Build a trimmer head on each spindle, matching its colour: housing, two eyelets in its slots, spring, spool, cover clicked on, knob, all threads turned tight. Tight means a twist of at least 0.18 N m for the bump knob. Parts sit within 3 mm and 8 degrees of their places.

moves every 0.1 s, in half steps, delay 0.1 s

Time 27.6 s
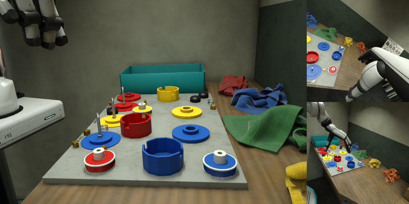C518 R446502346500600500591500460136t521485675i530648677m506649678r482650673l460647646e360430443

hold
Ri499500500m500497500
Ri497500500m500473498r500485502l500497502
Ri494500500m501438479r501441491l502469509
Ri493500499m502423446r502416458l509424494
Rm503445439r503430424l511414454
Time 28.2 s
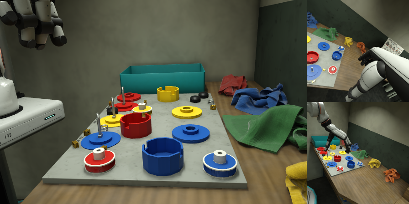C518 R446502346500600500591500459127t521485675i527648677m506617674r482626674l461638650e360430443

Rm502477457r501468434l507445436
Rr501494465l501486451
Rm500498491r501500492l499502478
Rm500500493r501500498l500502493
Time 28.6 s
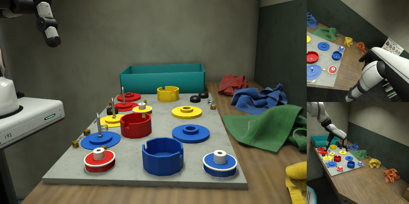C518 R446502346500600500591499459097t521484675i522643678m509562612r485557596l470554594e360430443

Rl501500497 B497496500
Rl501500498 B490485500
Rr500500499l501500498 B481472500
B476464500
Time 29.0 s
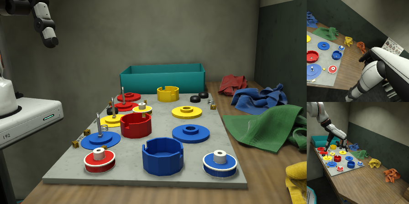C518 R444502345500600499591500459097t521484675i522643678m509562605r486557594l469555586e358430441

R493498497 B476464500
B482473500
B492488500
hold
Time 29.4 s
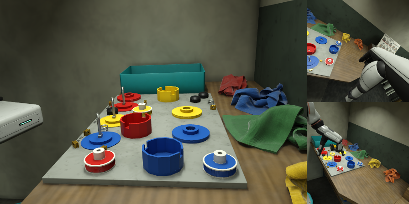C518 R428502334501600500591499460097t521484675i522643678m509562605r486557594l470556585e343430432

hold
hold
hold
hold
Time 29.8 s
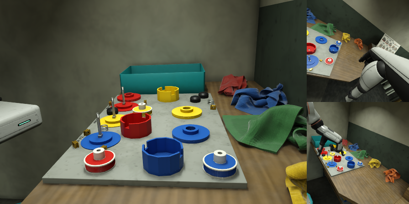C518 R428502335500600500591500459097t521484675i522643678m509562605r486557594l470556585e343430432

hold
hold
R500508500e500508500
R500522500e500522500
R500538500e500536500
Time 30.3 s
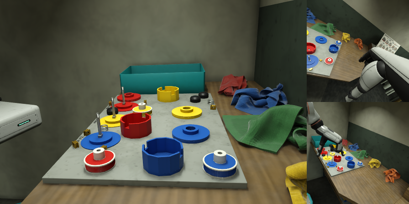C518 R428503334500600500591500459097t521484675i522643678m509562605r486557594l470556585e343432431

R498548500e500542500
R498550500e500544500
R500546500e500542500
R500540502e500542500
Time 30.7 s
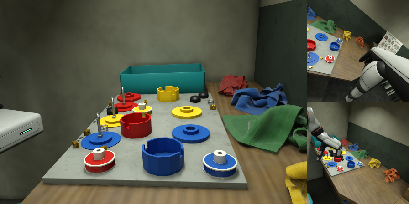C518 R428513334500600500591500460097t521484675i522643678m509562605r486557594l470556585e343439431

R500538502e500542500
R498532500e500540502
R498524500e500538500
hold
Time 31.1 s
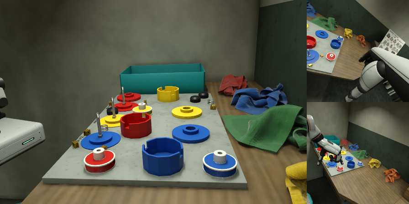C518 R428521335500600500591500460097t521484675i522643678m509562605r486557594l470556585e343449431

R500500500
hold
hold
hold
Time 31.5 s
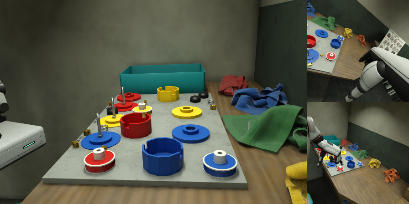C518 R428522334500600500591500459097t521484675i522643678m509562605r486557594l470556585e343451431

R505492507t500504501i500498500
R513484518t500509501i500492500
R528488536500502500500t500514501i500492500
R542498552t500513501i500493499
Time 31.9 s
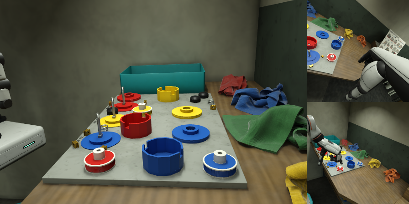C518 R430521337500600500591500459086t521491676i522636679m509562605r486557594l470556585e342451432

R555512568500504500500t500512500i500492499
R564522577500504500500t500504500i500497500
R567528583500504498500t500518501i500483501m500500497r500501497l500500497
R565532581500504498500t500502500i500498500m500499500r500501500l500500499
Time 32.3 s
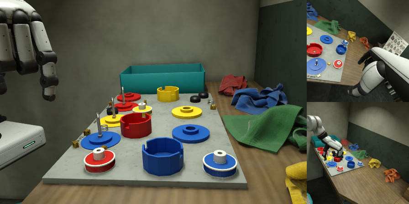C518 R445525355500600500590500456066t522506677i522626679m509562605r486557593l470556584e337452433

R565536579t500507500i500493500m500499500r500501500
R564538577500502498500t500495499i500506499m500500502r500500502l501500502
R565540579502504498500
R565540579502504498500
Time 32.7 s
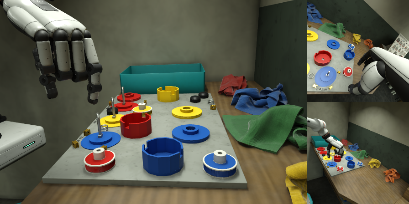C518 R458532370500600499589500454061t522510677i522623678m509562605r486557593l470556585e337452430

R565544579502504498500
R563544577500504498500
R562546573500504498500
R560546572
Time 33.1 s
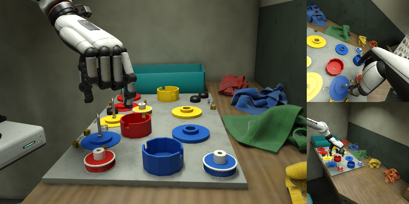C518 R472541387500600499587500451065t521507677i522625678m509562606r486557594l470556585e343451425

R552544565502502498500
R542538552
R530532536502502498500
R517524522
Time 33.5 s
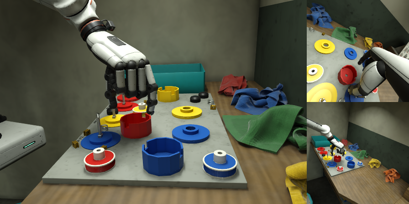C518 R483551400500600499587500450065t521507677i522625678m509562606r486557594l470556585e355451423

R507514509
R502506502
hold
hold
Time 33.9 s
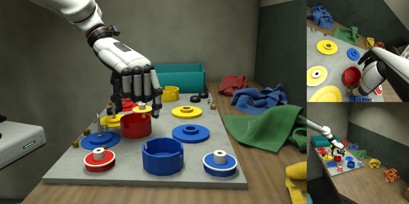C518 R485554402500600500586499449065t521507677i522625678m509562606r486557594l470556585e358451423

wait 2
R498498498
R496498499
hold
R498498498
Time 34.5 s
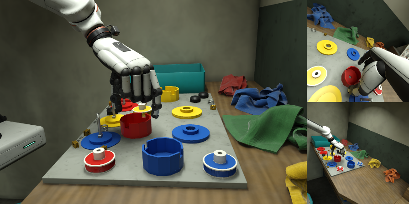C518 R485554402501600500586499449065t521507677i522625678m509562606r486557594l470556585e358451423

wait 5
R498504498
R498510498
R500516498
R500522500
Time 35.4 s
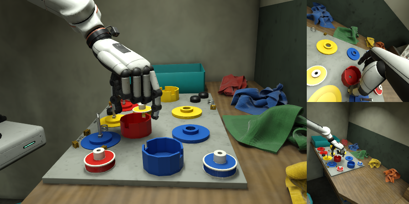C518 R485555402501600500586499450065t521507677i522625678m509562606r486557594l470556585e358451423

R498526500
R498524500
R498516498
R498512498t500504500i500497500
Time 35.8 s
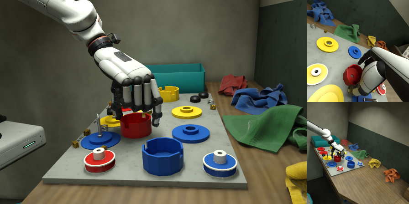C518 R485560402500600500586500449065t521507677i522625678m509562606r486557594l470556585e361452423

R498506498t500506500i500495500
hold
R498500500t499500500i500495500
Rt500499500i500495500
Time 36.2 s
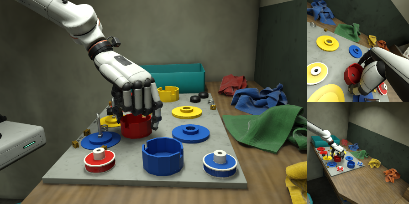C518 R485562402501600500586499450058t522512677i522621678m509562606r486557594l470556585e361452423

Ri499495500
Rt500499500i499495500
Rt500501500i499500500
Rt500505500i500497500m500500499r500500499l500500499
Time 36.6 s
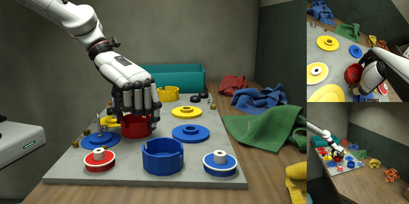C518 R485562402501600500586499449057t521511677i521616678m509562606r486557594l470556585e362452423

Rt500511500i501492500m500500496r500500496l500500496
Rt501517499i502485498m500499495l501500496
Ri502485498m500500495r500500496l501501496
Rt501517499i501484498m500500495r500500496l501501496
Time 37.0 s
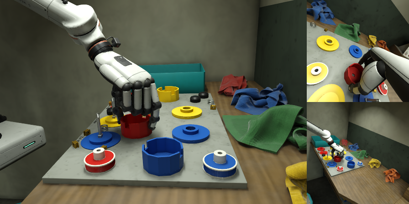C518 R485562402501600500586499449052t521514677i522614678m509562601r486557590l470556581e362452423

R500496498m500500496r500500496
R498484500m501500496r500501496l500501497
R496470503m501500496r500501496l500501497
R496452511502498500500m500500496r500501496l500501497
